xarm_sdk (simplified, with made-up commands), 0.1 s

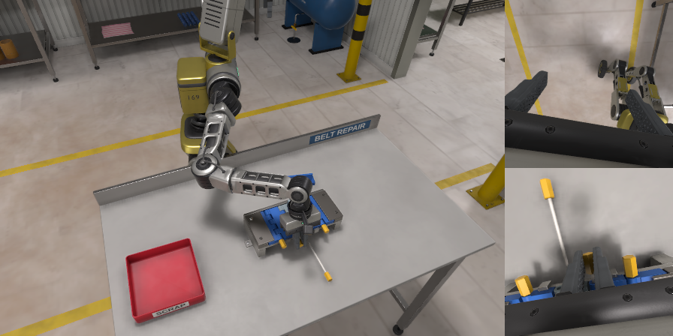R 239 -687 61, 6 -22 -97, -97 -26 0, 13. L 294 417 345, 0 0 -100, 0 -100 0, 110. Base. Camera 23 -1255 985, 8 70 -71, 99 -12 0
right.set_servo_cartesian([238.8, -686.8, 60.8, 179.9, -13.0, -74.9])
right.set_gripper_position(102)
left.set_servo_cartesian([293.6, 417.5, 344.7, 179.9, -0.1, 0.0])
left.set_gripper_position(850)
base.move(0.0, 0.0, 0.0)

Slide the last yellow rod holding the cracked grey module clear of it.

right.set_servo_cartesian([249.1, -723.5, 60.7, 180.0, -13.8, -74.7])
right.set_gripper_position(2)
left.set_servo_cartesian([294.0, 415.8, 345.4, 180.0, 0.0, 0.0])
base.move(0.0, -0.1, 0.0)
